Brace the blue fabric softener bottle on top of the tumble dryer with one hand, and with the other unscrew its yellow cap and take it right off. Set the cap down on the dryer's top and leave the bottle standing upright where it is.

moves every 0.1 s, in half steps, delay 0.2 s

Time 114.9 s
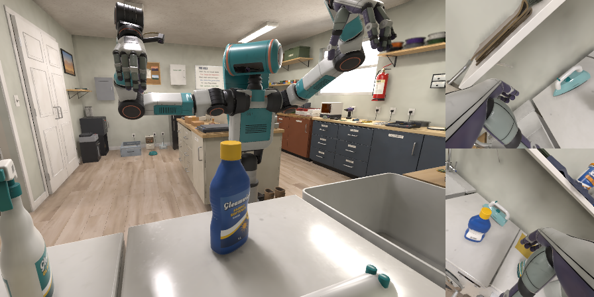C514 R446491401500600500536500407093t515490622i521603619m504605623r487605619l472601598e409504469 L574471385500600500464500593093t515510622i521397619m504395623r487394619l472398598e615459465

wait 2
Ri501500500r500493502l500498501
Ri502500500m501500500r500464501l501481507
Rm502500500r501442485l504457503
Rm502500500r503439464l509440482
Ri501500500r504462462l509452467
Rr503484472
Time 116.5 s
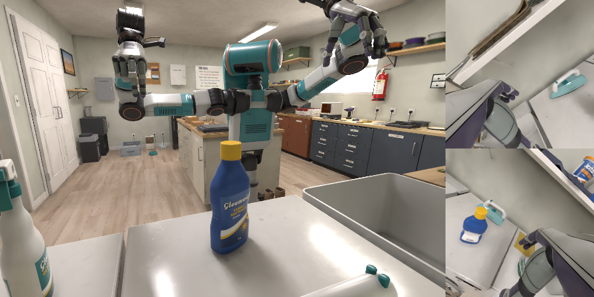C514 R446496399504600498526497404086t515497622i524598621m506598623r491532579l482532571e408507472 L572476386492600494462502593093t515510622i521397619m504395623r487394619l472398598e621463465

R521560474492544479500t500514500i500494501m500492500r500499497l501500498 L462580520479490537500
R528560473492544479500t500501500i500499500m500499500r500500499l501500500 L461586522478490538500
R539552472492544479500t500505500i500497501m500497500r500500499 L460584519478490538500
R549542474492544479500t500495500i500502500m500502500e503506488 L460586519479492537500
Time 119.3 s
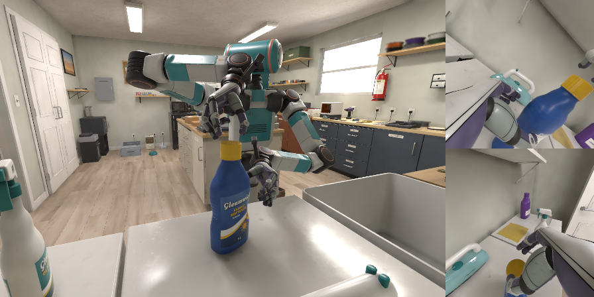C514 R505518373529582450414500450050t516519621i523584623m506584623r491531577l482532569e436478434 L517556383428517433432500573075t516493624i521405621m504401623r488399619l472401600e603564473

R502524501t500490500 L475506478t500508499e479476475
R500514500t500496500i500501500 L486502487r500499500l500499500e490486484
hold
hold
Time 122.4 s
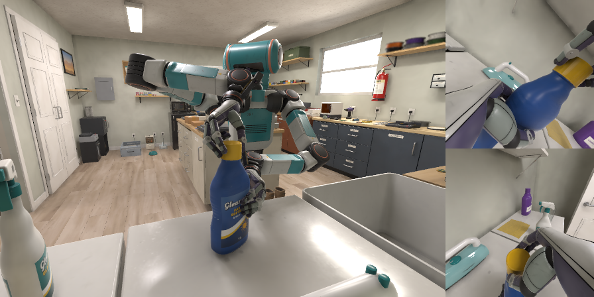C514 R505527373530581451414501449040t515519622i526573623m506576623r492529571l483531562e436479434 L508558375428517433432500573056t515488623i520416623m504418623r487420619l472418606e594559466

Rr500500496l501501498
R499500502499496502500
R497500501499486502500
R498500499499474502500t509553469r500500497
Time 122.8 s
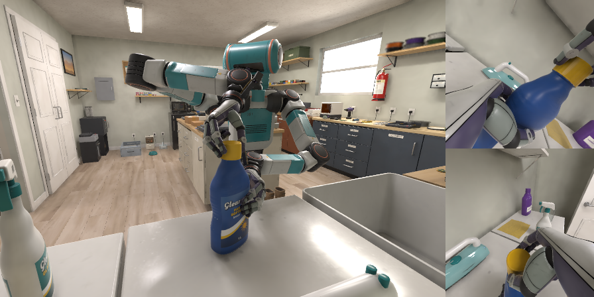C514 R505527373530581451414501449040t514519622i524573623m506576623r492528567l483530558e436479434 L508558375428517433432501574056t515488623i520416623m504418623r487420619l472419607e594559466

R498500499499464502500
R498500499499454502500
R498498499498446499500t504554468m500473489
R500498500501438498500
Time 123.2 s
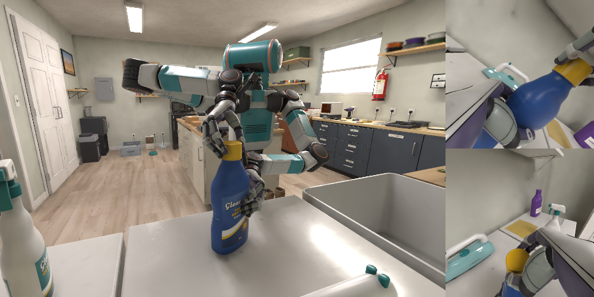C514 R505527373538582457425500434040t519519622i523573623m505574622r492528565l484531556e430483438 L508559375428517433432501573056t515488623i520416623m504418623r487420619l472419607e594559466

R501498498501428498500t498555467i498472492m501477491r500501498l500500501
R503496499502422496500t495554468
R503496499502422495500
R503496499502424495500t494554467m502478492
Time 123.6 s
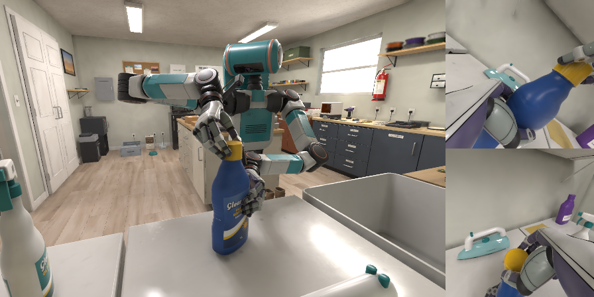C514 R505527372550583476458499409038t527518622i523572622m503571620r492528565l484531556e420492448 L508559375430518431430501571056t516488623i520416623m504418623r487421619l472419607e593559466

R502498496502428496500t498553468m501474490
R501500494499430497500
R501500494499432497500
R502500495499434497500 Lt505444472
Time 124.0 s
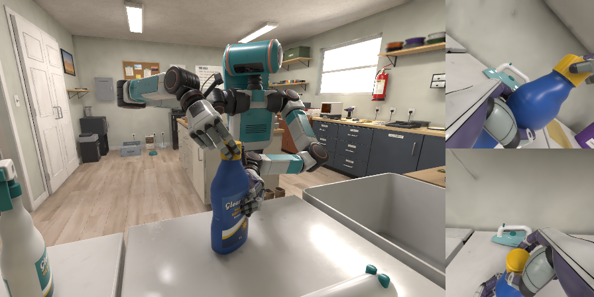C514 R505527373556583507511501401040t517519622i525573623m505575622r492529564l483531556e417495452 L508559375429517432431501572056t515488623i520416623m504418623r487421619l472419607e593559466

R502500495499432497500
R502500495499428497500
R504498495497428497500
R506498496497428497500
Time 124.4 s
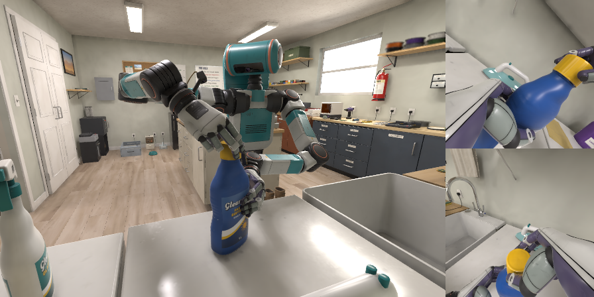C514 R505527373543582537563502423040t516519622i525573623m505575622r492529564l483531556e427488440 L507558375428517432431501573056t515488623i520416623m504418623r487421619l472419607e594559466

R508498497499426497500
R508498497499430497500
R507498499499442497500
R504498500501458498500
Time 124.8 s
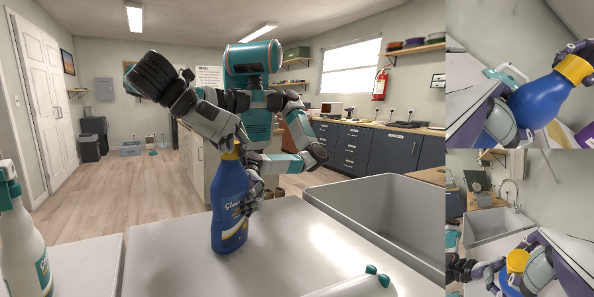C514 R506526373522582552592501460040t516519622i525573623m505575622r492529564l483531556e439486429 L508558375429517432431501573056t515488623i520416623m504418623r487420619l472419607e594559466

R502498501501476498500
R502498501
hold
hold
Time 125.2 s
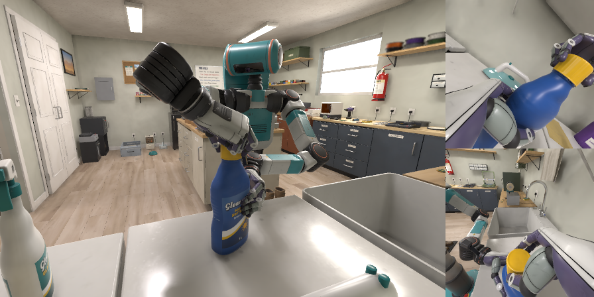C514 R506526373504582557600501491040t516519622i525573623m505575622r492529564l483531556e452486420 L508558375428517432431501573056t515487623i520416623m504418623r487420619l472419607e594559466

Rt500539485i496481496m500482495
Rt499510498i499496499m500496499r500500499l500500501
R500500500502502496500t500499500i501500500m500501500r500499500l501500500
R500500500502506496500i501500500r499500500l501500500
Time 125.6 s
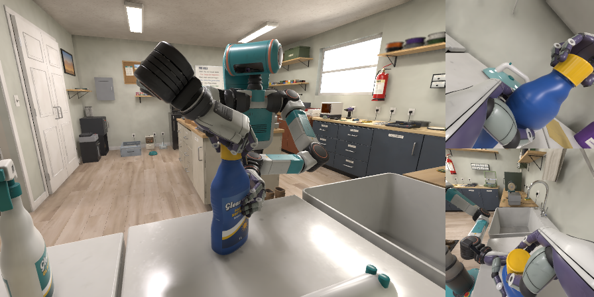C514 R506526373504582556600501492040t516519622i525573623m505575622r492529564l483531556e453486420 L508558375428517432431501573056t515487623i520415623m504418623r487420619l472419607e594559466

R497500501501518498500i500501500m500501500r500501500l501500500
R495500502500536500500t499501500m500501500r500501500l499500500
R492500503498558499500t500498499i500503500m500504500l499500500
R492500503498574499500t500495499i499508500m501509500r500500503l500499504
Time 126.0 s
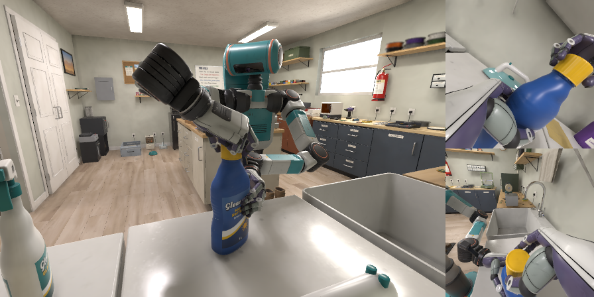C514 R506526373508582557599500486045t516515622i526575623m505577622r492529565l483531556e450486422 L508558375428517432431501573056t515487623i520415623m504418623r487420619l472419607e594559466

R491498505501582498500t500493499i498513500m501511500l500500509
R493498506501582498500t499494500i499510500m501510500r500499507l500500506
R495498506498580499500t499498501i499504500m501505501r499500506l500502508
R497498507498576499500t500501501i500499500m501501501r499500505
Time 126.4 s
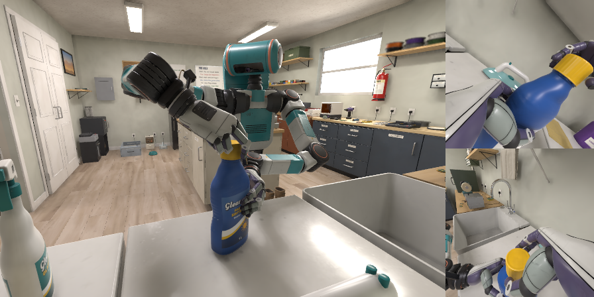C514 R505527373535582545579500439058t516511621i525583623m505585622r492529568l483530560e431487436 L508558375428517433432501573056t515487623i520415623m504418623r487420619l472419607e594559466

R499498508501570498500i500497500m500498500l500501505
R499500506501566498500t500501500i500498500m500497500r500501502l500501504
R500500504500564500500m500497500r500501502
R500498504500564500500m500497500 Lt504445472i501530497m501520496r501509499
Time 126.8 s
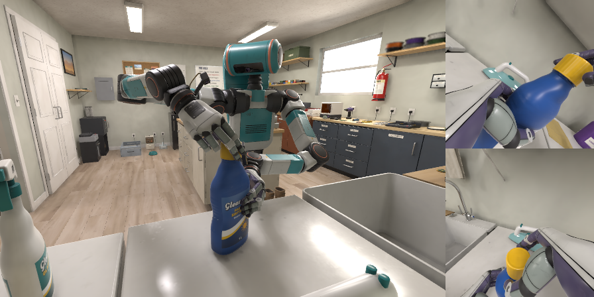C514 R505527373555582516528500404063t515509622i524585623m506589623r492529575l482531568e417493452 L508558375428517433432501573056t515487623i520415623m504418623r487420619l472419607e594559466

R500498504500566500500r500501501l500501502
R500500504500572500500
R500498509500576500500
R503498508500580500500e549428450
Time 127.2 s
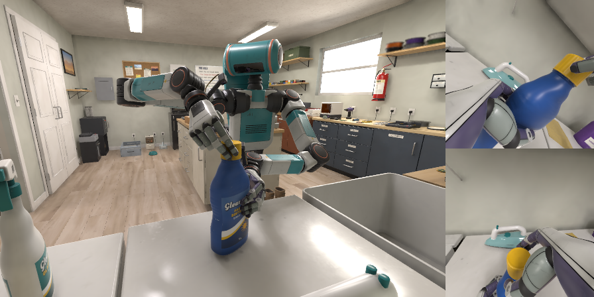C514 R506527373556582488479500402061t515510622i524585623m506586623r492531578l482532570e418491452 L508559374428517433432500573056t515487623i522415623m504417623r488420619l472419607e594559466

R503498503500582500500
R504500502499574502500
R503500503501562503500
R500500504502542501500
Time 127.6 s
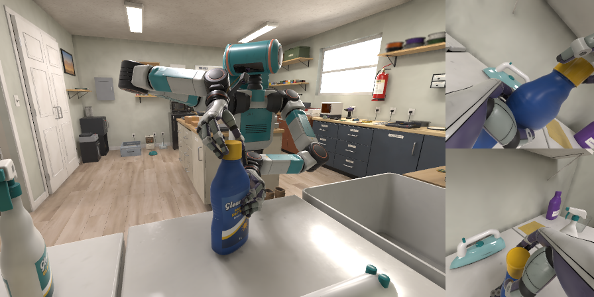C514 R506526373544581461434500425061t515510622i524585623m506586623r492531578l482533570e427479443 L508559375428517432431500573056t515487623i522415623m504417623r488420619l472419607e594559466

R499500502 Lm500521495l500504501
R503500499
L500500500
Ri500499500 Lt505446472l500501500
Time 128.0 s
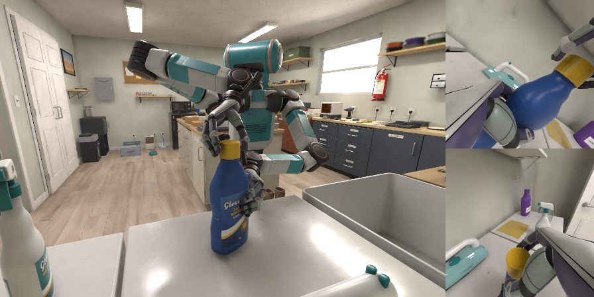C514 R505526374529581450414500450061t515510622i524585623m506586623r492531578l482533570e438470436 L507558375428517433432500573056t514487623i522415623m504417623r488419619l472420607e594559466

R500498500t500503500i500496500m500496500 L502498501
Rt500505500i500495500m500495500 L499498502
Ri500495500m500495500
Rt500503500i500495500m500495500
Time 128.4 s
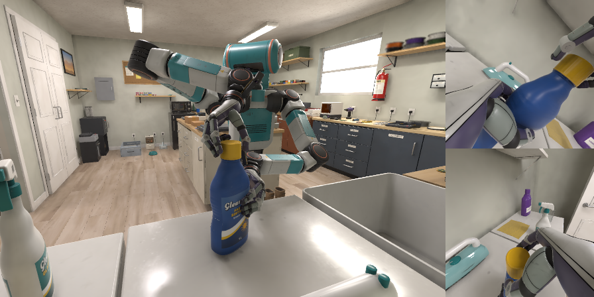C514 R506526373529582450414500449059t515510622i524584623m506585623r492531578l482533570e439469436 L507559375428517433432500573056t515487623i522415623m504417623r488419619l472420607e594559466

R499500502t500502500i500499500m500495500
Rt500502500m500499500 L499498502
Rt500502500i500501500m500501500
Rt500503500
